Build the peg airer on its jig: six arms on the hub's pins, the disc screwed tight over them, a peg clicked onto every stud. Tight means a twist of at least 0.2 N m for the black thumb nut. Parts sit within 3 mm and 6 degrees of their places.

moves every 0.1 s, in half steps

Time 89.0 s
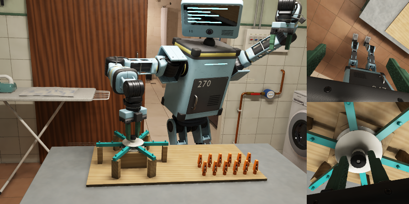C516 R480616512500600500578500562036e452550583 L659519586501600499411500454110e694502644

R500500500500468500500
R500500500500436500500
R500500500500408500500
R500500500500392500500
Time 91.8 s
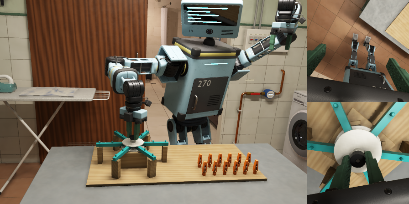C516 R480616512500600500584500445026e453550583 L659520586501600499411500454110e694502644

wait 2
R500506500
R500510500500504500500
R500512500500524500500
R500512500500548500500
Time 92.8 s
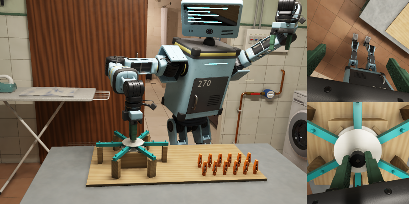C516 R480616512500600500522500402025e453549583 L659520586500600499411500454110e694502644

R500512500500620500500
R502512499500618500500
R502512499500618500500
R501512498499618498500
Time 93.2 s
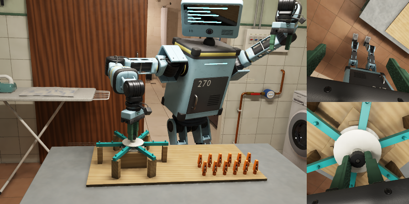C516 R480616512499600500438499421025e453549583 L659520586500600499411500454110e694502644

R499512498499618498500
R499512498500618500500
R499512498502618499500
R499512498502620499500
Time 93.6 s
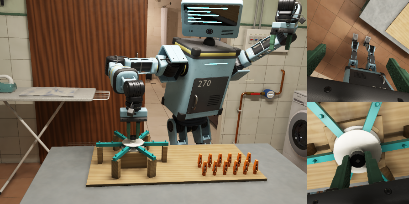C516 R480616512500600500400500497025e453549583 L659520586500600499411500454110e694502644

R499512498500620500500
R499512498500618500500
R499512498500618500500e498508499
R499512498500618500500e499508498
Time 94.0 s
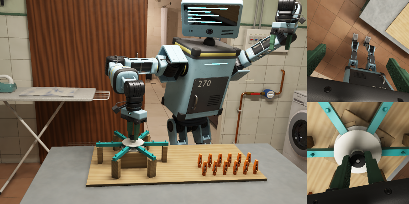C516 R480616512499600500434500575025e453549582 L659520586500600499411500454110e694503644

R499512498500618500500e499504498
R498512501499620498500e499500498
R498512501499618498500
R498512501500618500500
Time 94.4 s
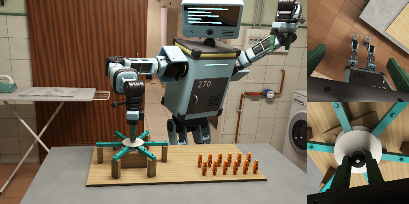C516 R480616512500600500515500599025e453550583 L659520586500600499411500454110e694503643

R498512501502618499500
R498512501502610499500
R498512501502570499500
R498512501502526499500
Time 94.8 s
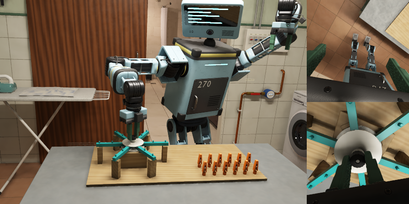C516 R480616512500600500577500563025e453550582 L659520586500600499411500454110e694503644

hold
hold
R499506502
R499502502500500500510
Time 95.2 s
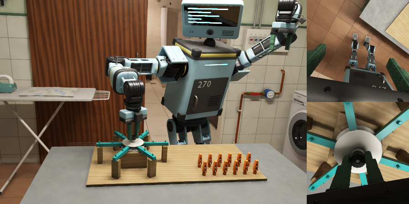C516 R480616512500600500579500562025e453550583 L659520586500600499411500454110e694503644

R498500501
hold
hold
R502500501502496499500
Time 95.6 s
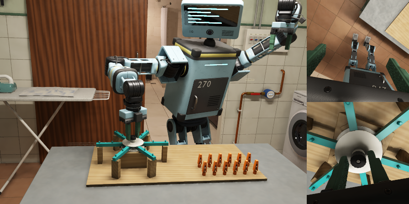C516 R480616512500600500578500562035e453550583 L659519586501600499411500454110e694503644

R500500500502468499500
R500500500500436500500
R500502500500408500500
R500502500500390500500
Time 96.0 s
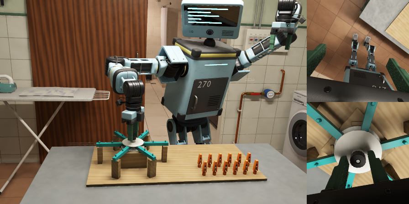C516 R480616512500600501536499593035e453550583 L659520586501600499411500454110e694503644

R500500500500384500500
R500500500498382501500
R500500500498380501500
R500500500500380500500
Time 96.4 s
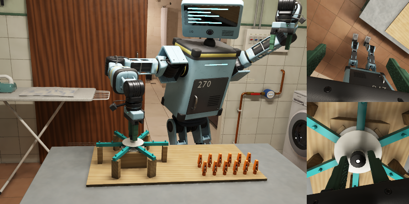C516 R480616512500600500450500587035e453549583 L659520586501600499411500454110e694503644

R500500500500382500500
R500502500500382500500
R500500500498384501500
R500500500500384500500
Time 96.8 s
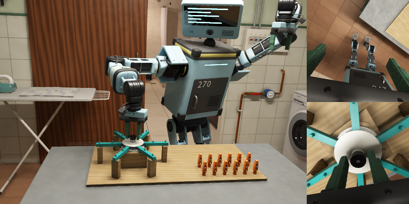C516 R480616512500600500401500517035e453549583 L659520586501600499411500454110e694503644

R498500501500386500500e500508500 Le502500499
R500502500500386500500
R499500498498380501500
R501506502501382502500
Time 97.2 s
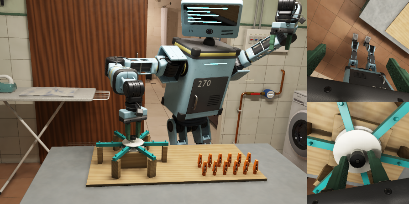C516 R480616512500600500423500437035e453550583 L659520586500600499411500454110e694503643

R500500500500388500500
R500500500500388500500
R500500500500386500500
R500500500500386500500
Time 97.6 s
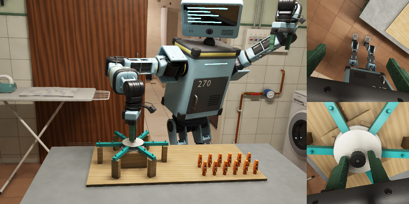C516 R480616512500600500496500400035e453550583 L659520586501600499411500454110e694503643

R500500500500386500500
R500500500500388500500
R500500500500394500500
R500500500500408500500
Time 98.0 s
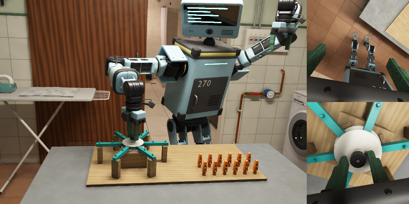C516 R480616512500600500570500428035e453549583 L659520586501600499411500454110e694503643

R500500500500432500500
R500500500500468500500
R500500500500492500465
hold
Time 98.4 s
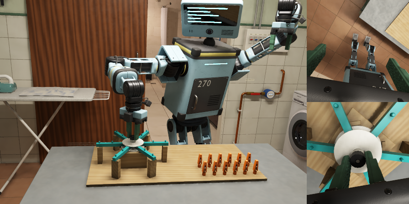C516 R480616512500600500584500446026e453549583 L659520586501600499411500454110e694503643

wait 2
R500504500
R500508500
R500512500500510500500
R500512500500532500500
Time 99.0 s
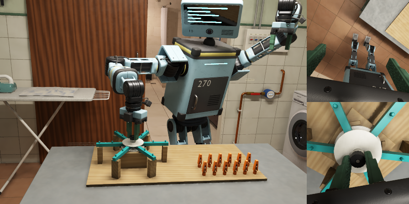C516 R480616512500600500582500443026e453549583 L659520586500600499411500454110e694503644

R500512500500560500500
R500512500500586500500
R500512500500600500500
R500512500500606500500
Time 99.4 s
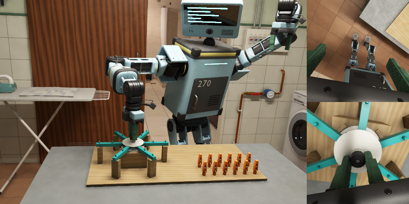C516 R480616512500600500538500407026e453549583 L659520586500600499411500454110e694503643

R500512500500610500500
R500512500500608500500
R500512500500608500500
R500512500500608500500
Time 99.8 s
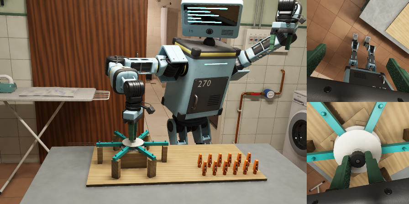C516 R480616512499600500460500408026e453549583 L659520586500600499411500454110e694503643

R500512500499608498500
R500512500499608498500
R500510500500608500500e500510500 Le500498500
R500508500502608499500
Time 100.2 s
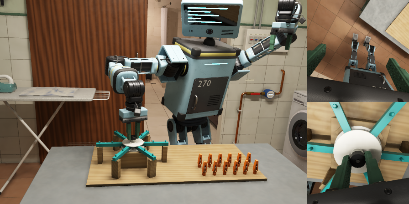C516 R480616512499600500404499473026e453550583 L659520586500600499411500454110e694503644

R500506500502612499500
R500504500502612499500
R500502500500610500500
R500502500500610500500
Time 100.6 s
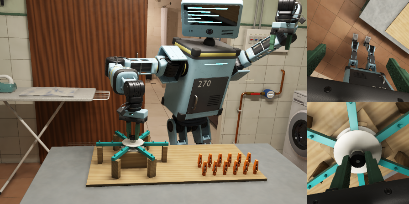C516 R480616512499600500410499543026e453550583 L659520586501600499411500454110e694503644

R500502500500610500500
R500502500499608498500
R500502500500588500500
R500502500500546500500
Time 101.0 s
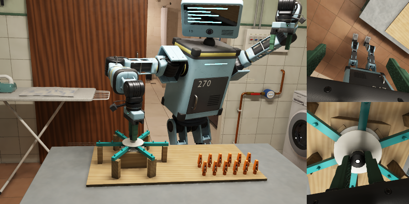C516 R480616512499600500462500593025e453550583 L659520586501600499411500454110e694503644

hold
hold
R498502501500502500515
hold
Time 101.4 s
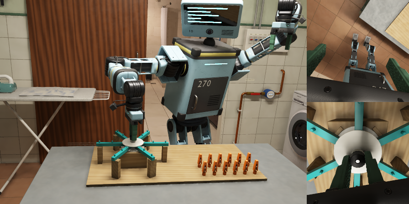C516 R480616512499600500468500595029e453550583 L659520586501600499411500454110e694503644

hold
hold
hold
hold
R502486499
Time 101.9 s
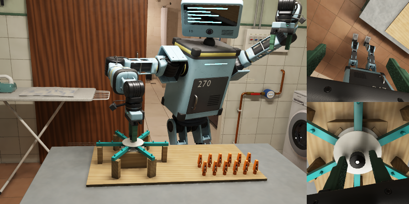C516 R480616512499600500469500595040e453550583 L659520586501600499411500454110e694503644

R502472499
R502468499
R506474500
R522482498502502499500
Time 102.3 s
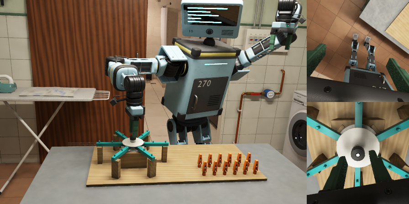C516 R481610512499600500469500595040e452549583 L659520586501600499411500454110e694503644

R542490495502504499487
R566500492500506500500
R585506491500508500500
R599510489500508500500
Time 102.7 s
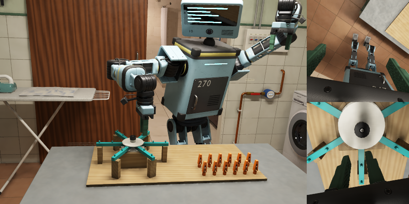C516 R494610510500600501473499596027e456553577 L659520586501600499411500454110e694503644

R603514488500508500500
R607520489500510500500
R607524489500510500500e552530446
R609528489500508500500
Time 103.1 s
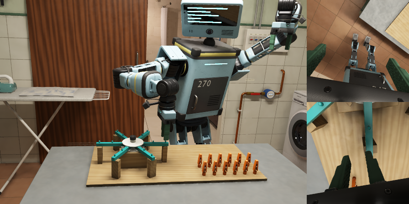C516 R517614508500600501480499598027e466560565 L659520586501600499411500454110e694503644

R606528487500508500500
R607532489500510500500
R603532490500510500500
R591530492499508498500
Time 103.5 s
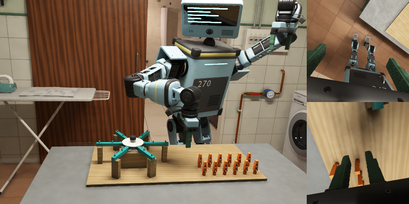C516 R540620505499600501487499599027e482568554 L659520586501600499411500454110e694503644

R573526493499506498500
R548524495
R531518498498502501500
R512510499
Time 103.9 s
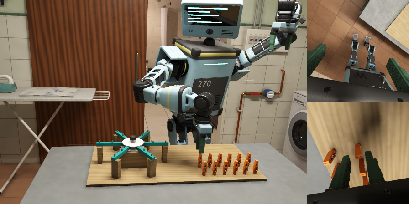C516 R552625504500600500490500599027e491572550 L659520586501600499411500454110e694503644

R504504499
hold
hold
R501514502500498500500
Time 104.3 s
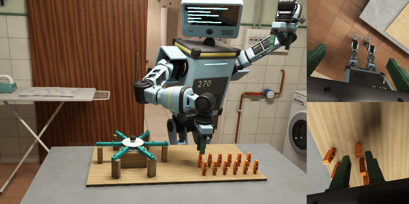C516 R552626504500600500490500599027e491572550 L659520586501600499411500454110e694503644

R501526502
R500532500
R499528498
R500522500
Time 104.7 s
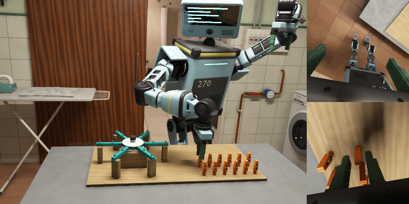C516 R552632504499600500489500599027e492574550 L659520586501600499411500454110e694503644

R501514502
R500506500
hold
hold
R500500500500500500473
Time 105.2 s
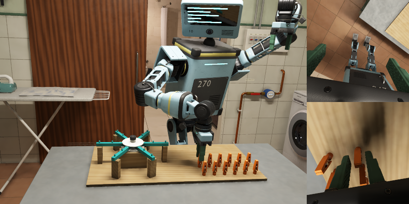C516 R552634504499600500489500599027e492575550 L659520586501600499411500454110e694503644

hold
hold
hold
hold
hold
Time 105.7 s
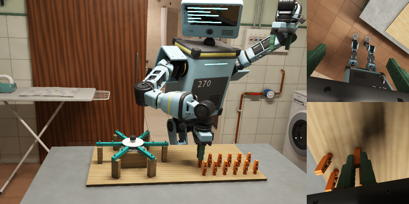C516 R552634504499600500489500599011e492575550 L659520586501600499411500454110e694503644

R500482500
R498464501
R488450501
R471446502
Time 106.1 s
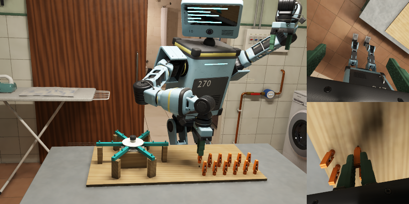C516 R551627504499600500489500599011e490572550 L659520586501600499411500454110e694503644

R447444502
R422446503
R404452504
R396460506
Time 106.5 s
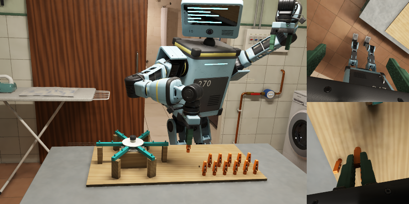C516 R536615504500600500489500599011e479566556 L659520586500600499411500454110e694503644

R391464505502502499500
R393466504
R391466505
R391464505
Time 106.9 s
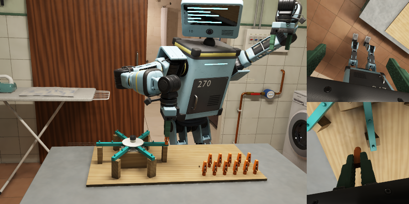C516 R513608506500600500490500600011e465559566 L659520586500600499411500454110e694503644

R393464504500502500500
R395466504
R393472504
R391476505501502502500
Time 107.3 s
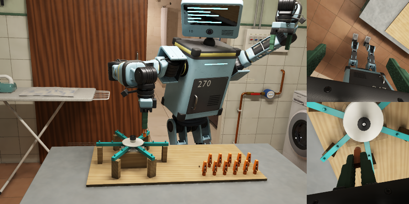C516 R489600507500600500491500600011e457552576 L659520586500600499411500454110e694503644

R393486504
R393498504
R393508504
R393514502
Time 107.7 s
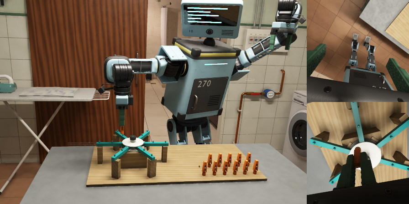C516 R466599508500600501492499600011e452548583 L659520586500600499411500454110e694503644

R401518502500502500500
R416520502e494506510
R438518502e498506507
R463514500
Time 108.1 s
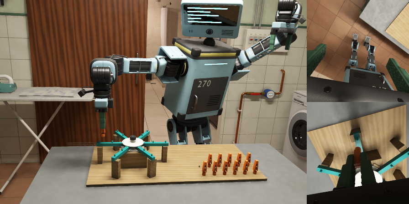C516 R447603509500600500493500600011e451548586 L659520586501600499411500454110e694503644

R482508501
R496504501
hold
hold
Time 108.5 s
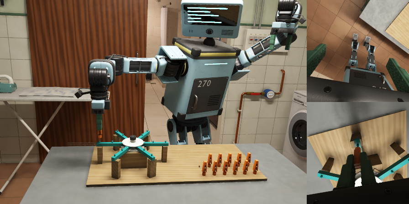C516 R445604509500600501493499600011e451548586 L659520586501600499411500454110e694503644

R498506501500502500500
R496512499
R496518499
R500518500
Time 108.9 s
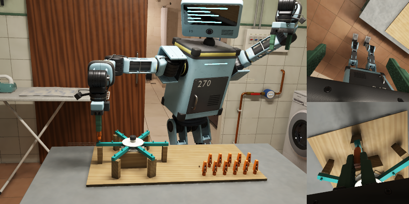C516 R444607509500600501493499600011e451548585 L659520586501600499411500454110e694503644

R500516500
R500514500
R500514500
R500516500
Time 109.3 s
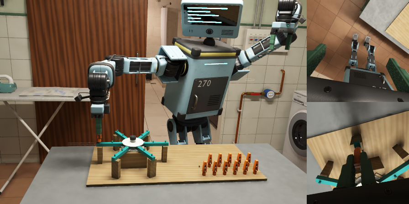C516 R444609509500600500494500600011e451548585 L659520586500600499411500454110e694503644

R500520500
R500522500
hold
R500512500
R500502500
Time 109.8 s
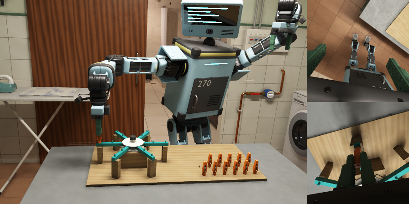C516 R444610509500600500494500600011e451548585 L659520586500600499411500454110e694503644

R500494500
R500492500
hold
hold
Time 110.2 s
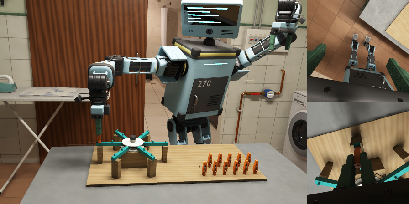C516 R444610509500600501493499600011e451548585 L659520586501600499411500454110e694503644

hold
hold
R500502500
R500506500500500500516
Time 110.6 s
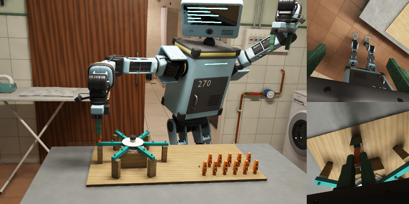C516 R444610509500600501493499600012e451548585 L659520586501600499411500454110e694503644

hold
hold
hold
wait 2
R504482499
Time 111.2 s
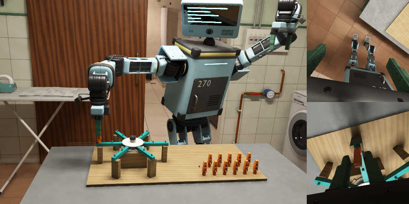C516 R444610509500600501493499600027e451548585 L659520586501600499411500454110e694503644

R510464497
R526450495
R547448491
R573460486
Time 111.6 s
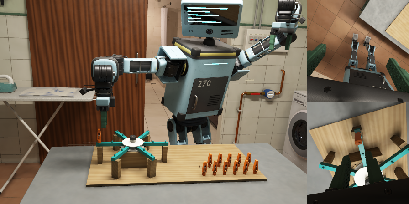C516 R452600507500600500493500600027e452548585 L659520586501600499411500454110e694503644

R593476483
R600492481
R607502481500498500500
R605512482
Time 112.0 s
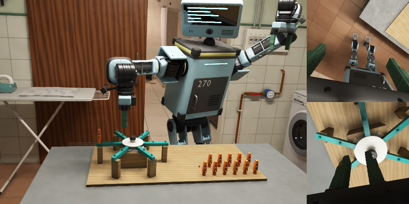C516 R474598503499600500493500600027e455551578 L659520586501600499411500454110e694503644

R604522480
R604528480
R606532479
R606534479500498500500
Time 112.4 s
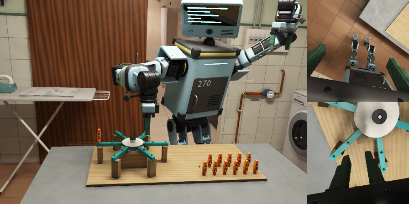C516 R497605498499600501492499600027e463557568 L659520586501600499411500454110e694503644

R605536482e547524454
R605536482
R604534480
R606534479499498498500
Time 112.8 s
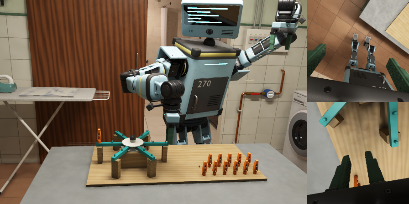C516 R520612494499600501491499600027e475563558 L659520586501600499411500454110e694503644

R606536479
R604536480
R602536480
R597534482
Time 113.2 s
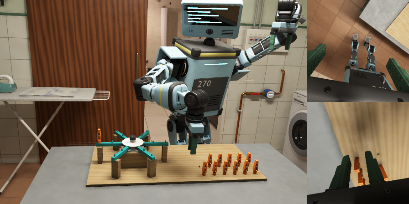C516 R543620490500600501491499600027e491569549 L659520586501600499411500454110e694503644

R583532485500498500500
R558526490
R535520492
R514510496
